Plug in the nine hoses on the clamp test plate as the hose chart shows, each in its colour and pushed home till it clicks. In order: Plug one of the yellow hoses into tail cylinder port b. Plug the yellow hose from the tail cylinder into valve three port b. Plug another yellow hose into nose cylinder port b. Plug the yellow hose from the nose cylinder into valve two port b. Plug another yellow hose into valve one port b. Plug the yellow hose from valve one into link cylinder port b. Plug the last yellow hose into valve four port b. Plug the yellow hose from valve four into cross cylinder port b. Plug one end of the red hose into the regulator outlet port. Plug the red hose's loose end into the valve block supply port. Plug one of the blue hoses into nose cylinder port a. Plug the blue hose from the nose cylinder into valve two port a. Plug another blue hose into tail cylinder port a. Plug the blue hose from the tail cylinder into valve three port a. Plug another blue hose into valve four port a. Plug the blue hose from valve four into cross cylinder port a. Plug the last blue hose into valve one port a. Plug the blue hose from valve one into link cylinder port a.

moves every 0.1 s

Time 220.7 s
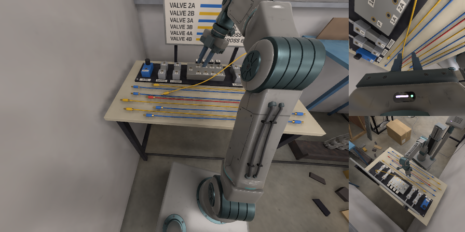C553 R533575387465593496559519421025e550529302

R449515490487508510500
R453523490487509510500
R457530490487509510500
R463535490487508510500
R470540491488508510500
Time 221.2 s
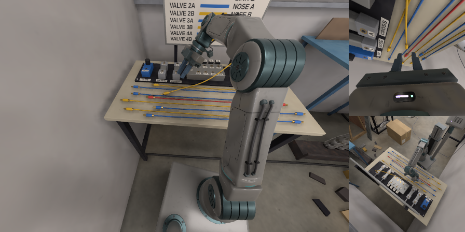C553 R508588382447583481543507410025e546531306

R478537493490507508500
R486525495493505505500
R493515498496503503500
R497508499
R499503499
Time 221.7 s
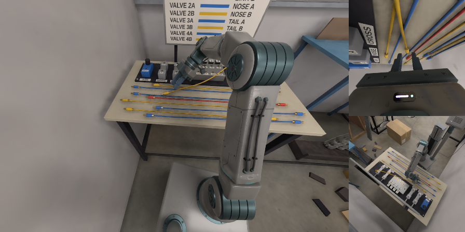C553 R501601379438575477535500406025e546533309

R499501499500500501500
hold
hold
hold
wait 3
R500500501
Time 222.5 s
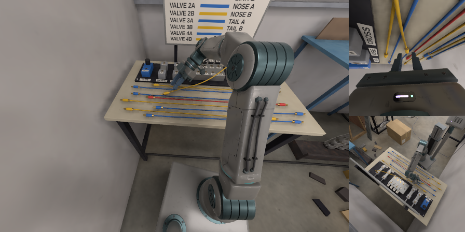C553 R501602379437574477535500406025e547533309

hold
hold
hold
R492502497500500500496
R483504494500500500493
R479508492500499500500
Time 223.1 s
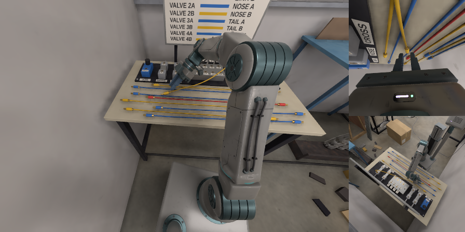C553 R498602379437574477535500406018e545533309

R481511492
R487514495
R495515498
R499511501
R499504502
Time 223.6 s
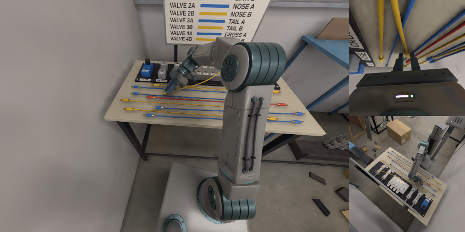C553 R492609376437574476536500407018e543534310

R500503502
R500505501
R500505500
R500503499
hold
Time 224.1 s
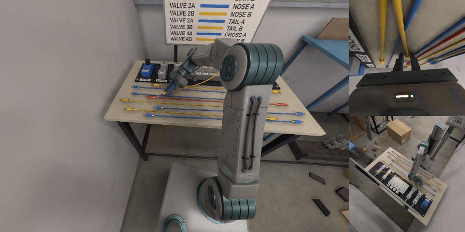C553 R491611377437574476536500407018e543534311

hold
R500502500500500499482
hold
R500502500
R500502500500500500500
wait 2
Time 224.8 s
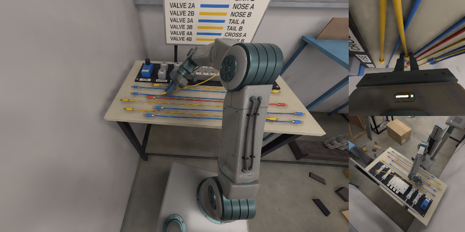C553 R492611377437574476536500407014e543534311

R502490499501499499500
R505476499503498498500
R510461499506496496500
R515454499508494494500
R517450498510494492500
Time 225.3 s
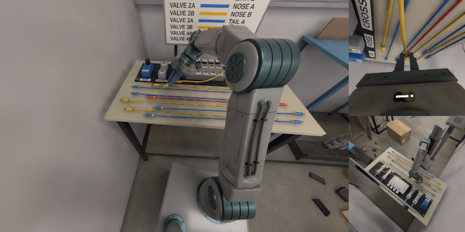C553 R497593376445581480542507409013e543530304

R517449498511494492500
R518448499512493493500
R519449499511493493500
R519449499511494492500
R518449499512494492500
